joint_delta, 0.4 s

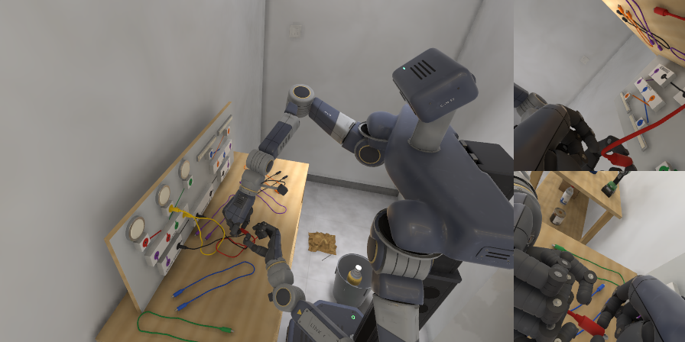R joints 21 105 -108 94 100 -35 2, 467 48 190, 5 -2 -100, 36 93 0, 1, tips 18 35 106, 19 57 107, 6 45 63, -10 43 56, -22 42 51. L joints 92 46 -126 112 -14 25 -46, 436 56 217, 92 -35 19, 36 93 0, 11, tips 17 -29 106, 18 -66 108, 7 -43 74, -10 -40 66, -21 -39 59. Torso joints 635. Base. Camera 302 626 878, 16 -79 -59, -98 -21 2

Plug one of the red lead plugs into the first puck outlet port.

R503499501502498503499499t500505498i500495498m500500500r500500500l501499500 L500500500500500500500499t500500500i500500500m500500500r500500500l500500500 B500500500
